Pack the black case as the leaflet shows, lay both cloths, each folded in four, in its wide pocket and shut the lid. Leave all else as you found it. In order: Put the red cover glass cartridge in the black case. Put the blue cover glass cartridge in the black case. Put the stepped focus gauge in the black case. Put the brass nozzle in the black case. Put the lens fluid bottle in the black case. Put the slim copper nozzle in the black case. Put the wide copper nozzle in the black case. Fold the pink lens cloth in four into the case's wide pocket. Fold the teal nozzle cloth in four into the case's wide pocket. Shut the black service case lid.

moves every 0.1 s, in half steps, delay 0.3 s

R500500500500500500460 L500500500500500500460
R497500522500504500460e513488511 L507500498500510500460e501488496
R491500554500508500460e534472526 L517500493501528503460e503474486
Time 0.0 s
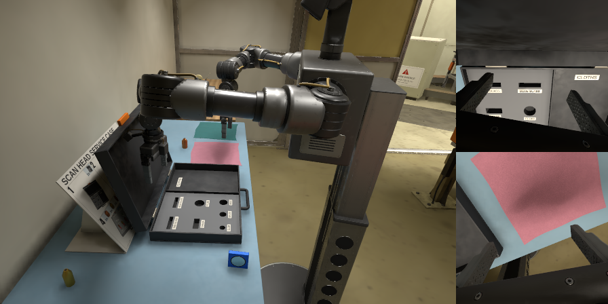C528 R503639555500600500524500597110e530557607 L441637458500600500524500597110e463549406

R486498586500514500500e551458536 L525498487503544505460e503474478
R484498606500518500460e559450538 L533498483503554505460
R481498616500520500460e555454531 L536498480503558505460
R478498617500520500500e550474527 L535500482503560505472
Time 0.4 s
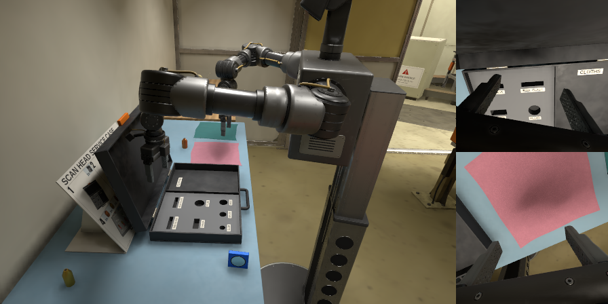C528 R502639562500600500527500596087e533555609 L442637457499600501535500594082e464547405

R478500617500520500500e548490526 L533500482505560504500
R480500618501520503500e538502519 L535500482505560504500
R480500618501520503500e529502514 L537500483505560504500
R481498616502518501500 L537498485506560502500e506506462
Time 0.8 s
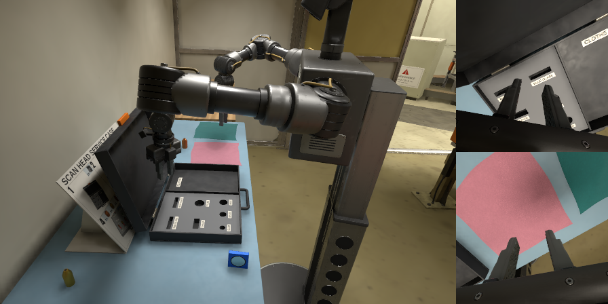C528 R498638585501600500540500592040e543546615 L450637454496600503570500572032e464543398

R480500618502518501500 L538500481506560502500e507510460
R479500615502520501500 L535500482506560502500
R479500615502520501500 L535500482506560500500
R479500615500518500500 L537500483506560500500
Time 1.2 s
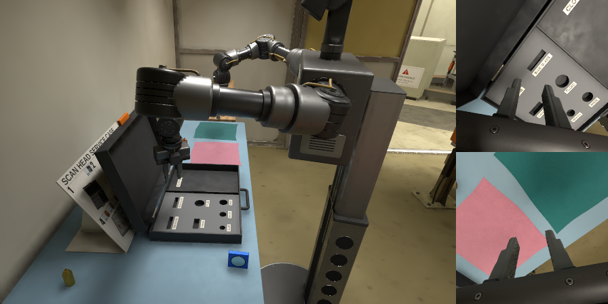C528 R495638609500600499552500585040e550547618 L457636451496600509593500536032e466543390

R481500601500516500500 L539500483506560500500
R484500581502514501500 L540500482505560497500
R488500549 L538500481505560497500
R493500521502504501500 L539500479505560497500e508496477
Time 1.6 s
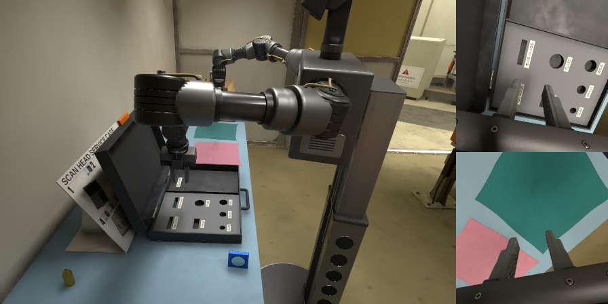C528 R491638633500600499563501578040e547548617 L464636447500599514600501494032e467544382

L540500480505560497500e507494479
L542498482506560496500e506494487
L542498482506560496500
L539498479504560495500
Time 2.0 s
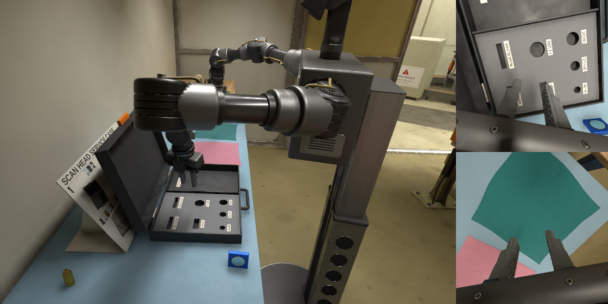C528 R489639642500600499567501574040e541550614 L472637443508598516589500454032e469544376

R500500500 L539500477504560495500
L539500479504560495500
L539500479502560494500
L539500479502562494500
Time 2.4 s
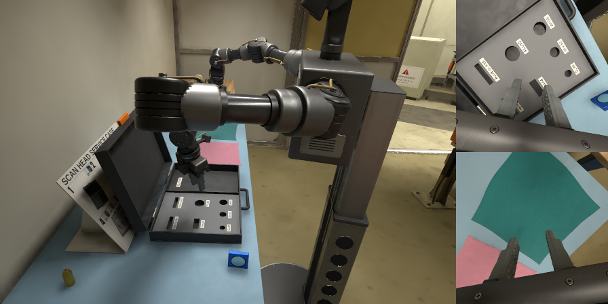C528 R489638642499600500567501574040e541550614 L480636439518597514562500421032e470543373

L539500477502560494500e496488518
L539500477500560494500
L539498477500560494500
L537498477500560494500
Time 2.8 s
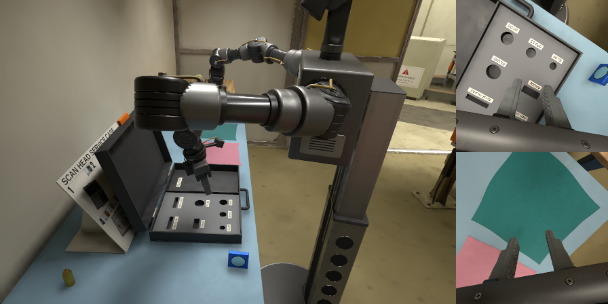C528 R489638642499600500567500574040e541550614 L488636435526596506523500403032e470543374

L538498475498560493500
L535500476498560493500
L532500479497552495500
L525500483497540495500
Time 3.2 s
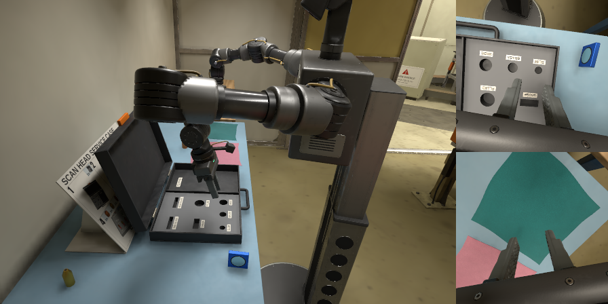C528 R489639642499600500567500574040e541550614 L496636430530595495482500402032e468541379

L514500490499526497500
L506500494
L503500499
hold
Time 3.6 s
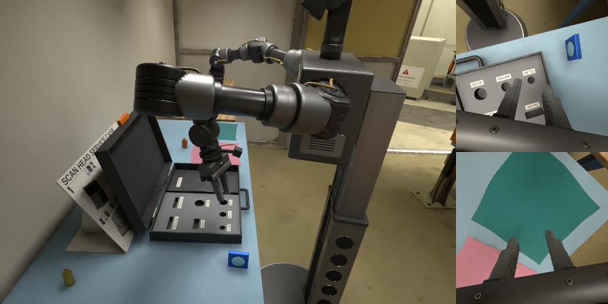C528 R489639642499600500567501574040e541550614 L502636426530594483450500413032e467541386

hold
B500500501
B503500509
B508500524
R495500496 B513500542
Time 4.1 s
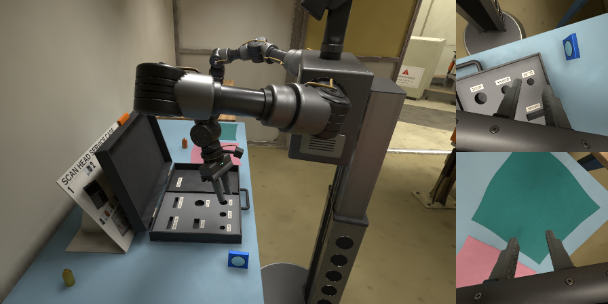C528 R489638642499600500567500574040e541550614 L502636426529594482448500415032e466541387

L496502494 B517501556
R492500493 B520501566
R496498494 B523502572
B524502574
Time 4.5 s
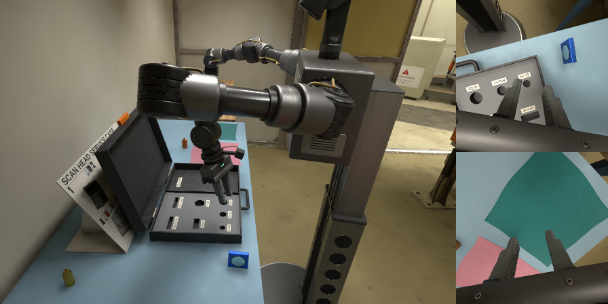C528 R476639636499600500563501578040e529550611 L503636422530594484453500412032e469541380

B523502572
B520501565
B517501555
R505498504 B513501542
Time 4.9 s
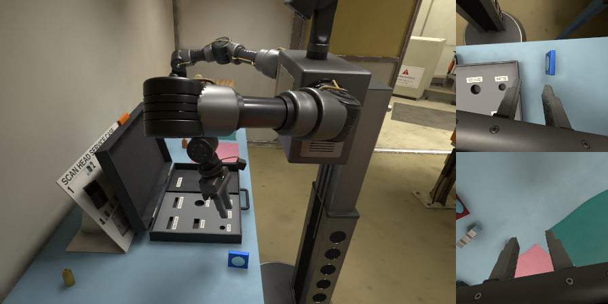C528 R434639610499600500546501589040e492550597 L504636405533594491472500404032e479541358

B508500526
R504498506500500500500 L501498503 B504500511
R506500508 L501498504
hold
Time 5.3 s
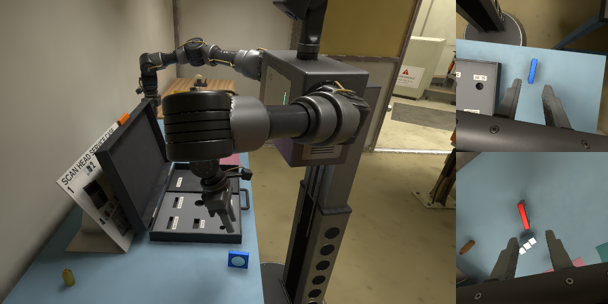C528 R406639584500600500531500595040e465550581 L507636393534594496488500401032e491541343

hold
hold
hold
hold
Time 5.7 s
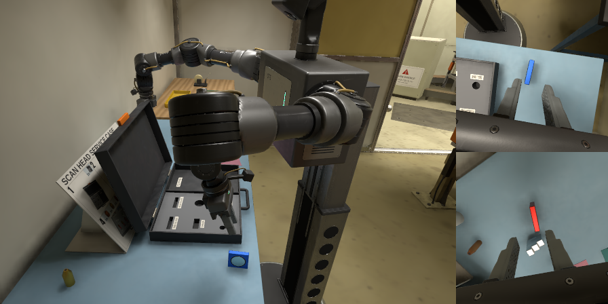C528 R403639582500600500529500596040e462550579 L508636392534594497489500401032e492541341

hold
R499520504 L499522502
R499540504 L497546503
R497558503 L495566503
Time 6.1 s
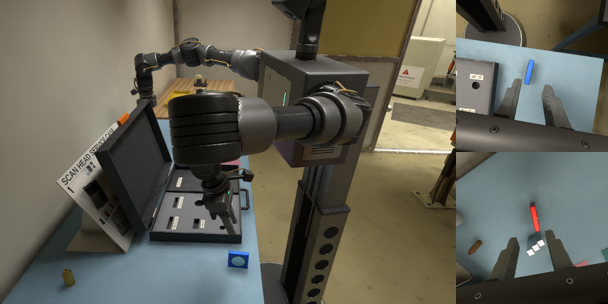C528 R403639582500600500529500596040e462550579 L507636392534594497489500401032e492541342

R495560503 L497568503
R497554503 L504560501
R499540502 L509544499
R500520500 L506522500
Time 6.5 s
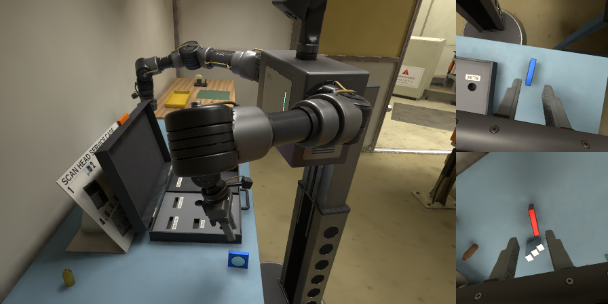C528 R403645582500600500529500596040e461555577 L507644392534594497489500401032e490547343

L503508499
hold
hold
R500500500
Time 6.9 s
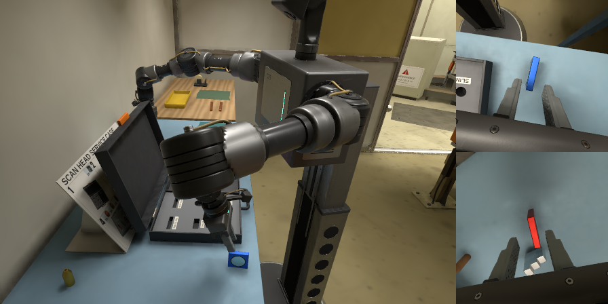C528 R403654583500600500529500596040e460561575 L508653393534594497489500401032e489556343

R504510501500502500500
R508530503
R508546503500502500500
R506554502
R502550501500502500500
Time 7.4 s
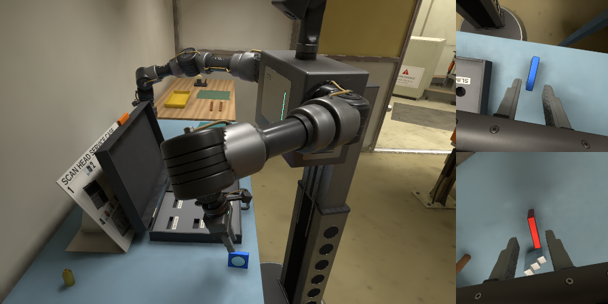C528 R403654583500600500529500596040e460561575 L508653392534594497489500401032e489556343

R502542501
R500526500
hold
L502500501
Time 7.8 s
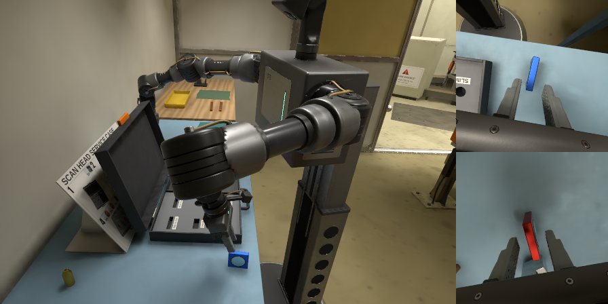C528 R404664583500600500530500595040e459568573 L508653392534594497489500401032e489556343

hold
R500500500502500501460
hold
R500500500500500500500
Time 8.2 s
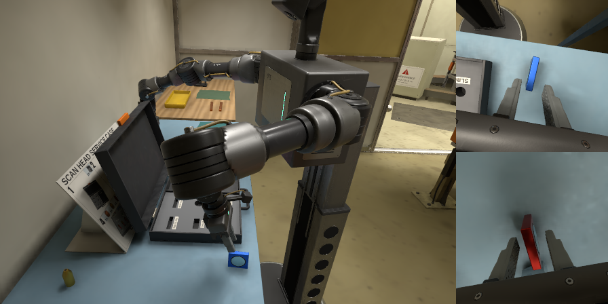C528 R404668583500600500531500595040e459570572 L508653392534594497489500401032e489556343

hold
hold
hold
hold
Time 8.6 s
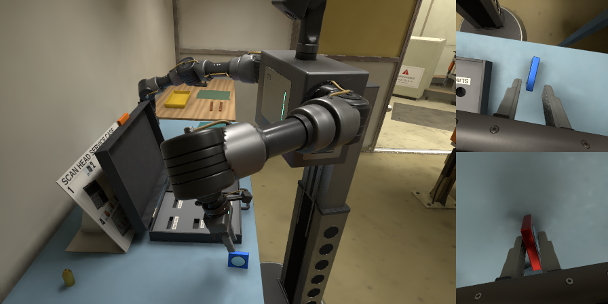C528 R404668583500600500531500595013e459570572 L508653393534594497489500401032e489556343

hold
R501466498
R503430499e507444530
R506400494500498500500e517422539
R520396484500492500500e525424546
R544416462500482500500e540434557
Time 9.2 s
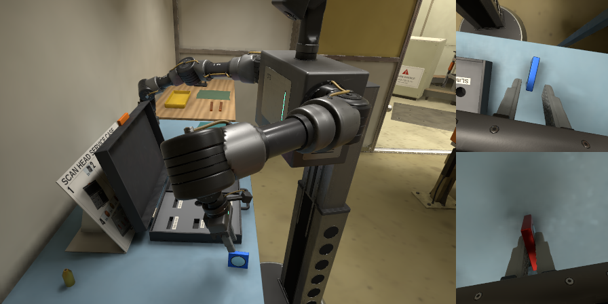C528 R404666583500600500531500595011e459569573 L508653393534594497489500401032e489556343

R566446442498474499500
R583478428499468497500
R585492421498464499500
R588500420501464498500
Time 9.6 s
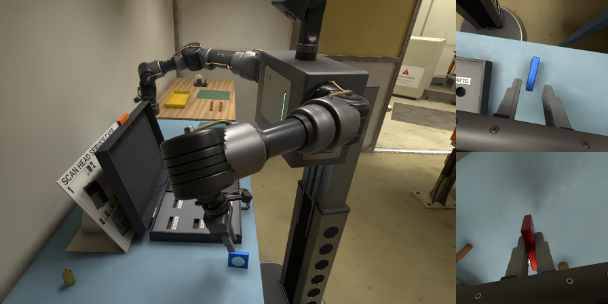C528 R408647580499600501525500597011e465554583 L508653392534594497489500401032e489556343

R588500418501464498500
R588498418498464499500e510492508
R588500418498462499500e503494503
R585500416499462497500e490498491
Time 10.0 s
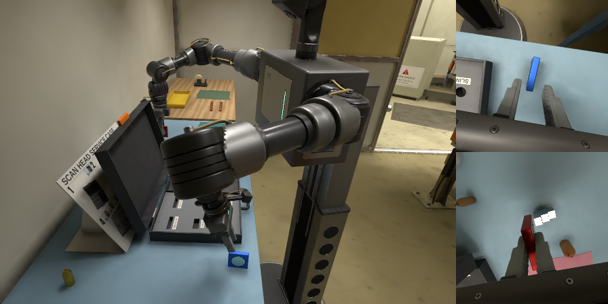C528 R424644564499600501502499600011e473551592 L508653393534594497489500401032e489556343

R578500410499462497500e477502475
R568502402499462497500e460500455
R556500394501462498500e445494437
R542500387500462500500e435496415
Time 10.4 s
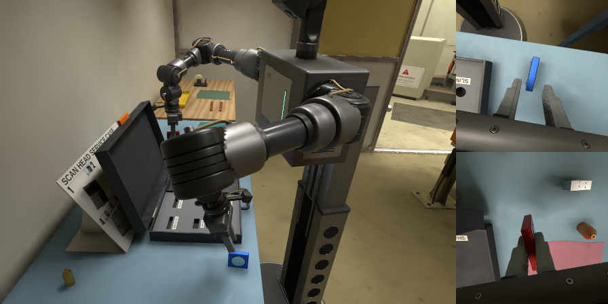C528 R442644548499600500476499597011e473550593 L508653393534594497489500401032e489556343

R528500383500462500500e433496404
R514500382498462499500
R507500384499464497500
R504500381501464498500
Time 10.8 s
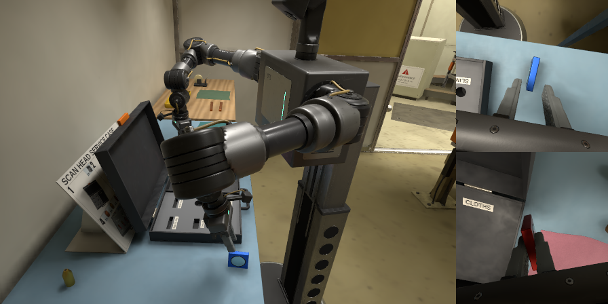C528 R453644527499600501451499587011e463550581 L508653393534594497489500401032e489556343

R502498380500464500500
R502500380499464502500e468498382
R502500380497464501500e478498381
R502498385500464500500e485494379
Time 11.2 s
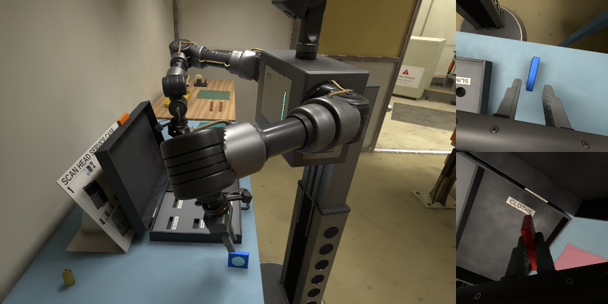C528 R455644504500600500431500572011e451550558 L508653393534594497489500401032e489556343

R501498382500464500500
R501498382500464500500
R503502383498464499500
R501498382497466501500
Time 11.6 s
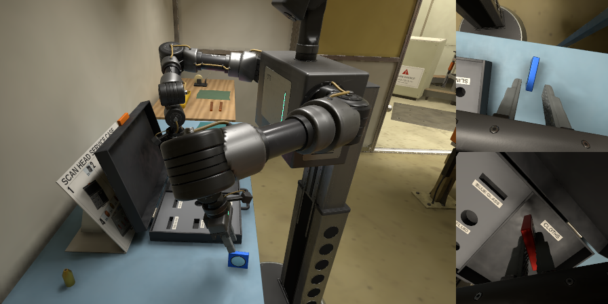C528 R455644480500600501415500552011e446550533 L508653392534594497489500401032e489556343

R503500383499466502500e523494387
R503500383499464502500
R501506389500466500500
R500524405498472499500
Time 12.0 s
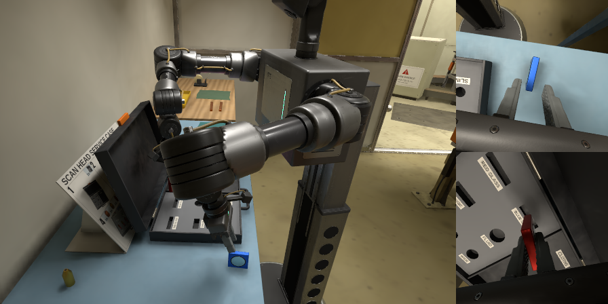C528 R455645456500600500404500529011e447550510 L508653392534594497489500401032e489556344

R501550433497480501500
R501562466499488502500
R499558489
R497536501
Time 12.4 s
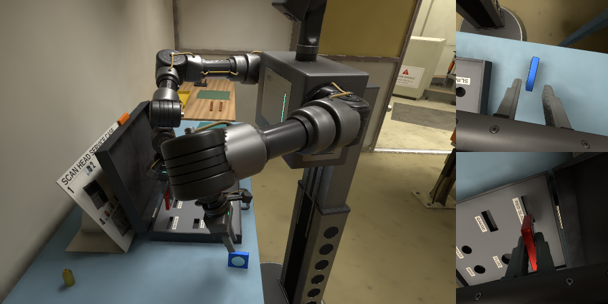C528 R455646433501600501400501507011e453552488 L508653392534594497489500401032e489556343

hold
hold
hold
hold
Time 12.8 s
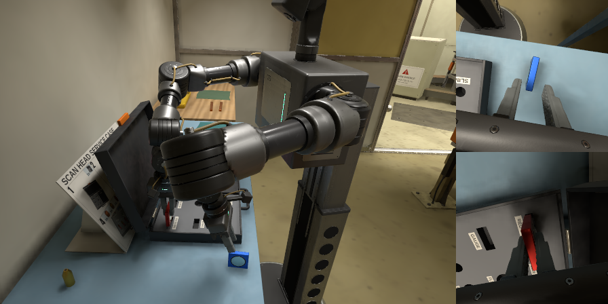C528 R455657429500600500400500501011e456559482 L508653392534594497489500401032e489556343

R501502503
R501506503
R501510503
R501512503
R501512503
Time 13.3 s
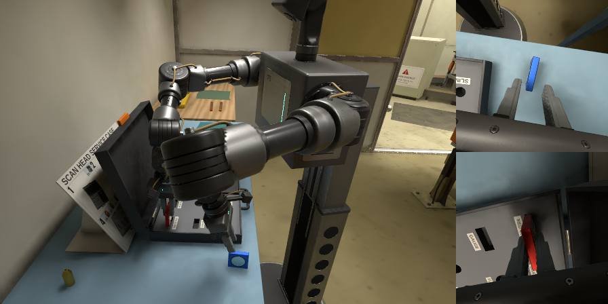C528 R455658429500600500400500501011e456560483 L508653392534594497489500401032e489556343

R501512503
R499510502
R500510500
R500512500e503502497
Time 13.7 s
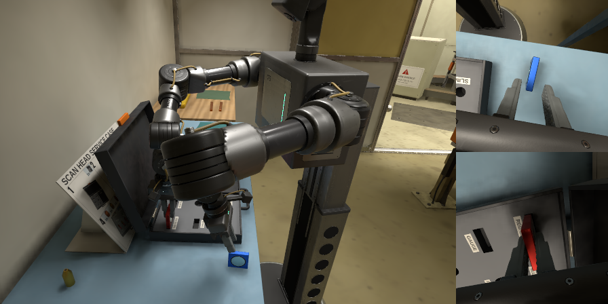C528 R455660429500600500400500501011e456561483 L508653392534594497489500401032e489556343

R502512501
R500512500
R500512500
R500510500
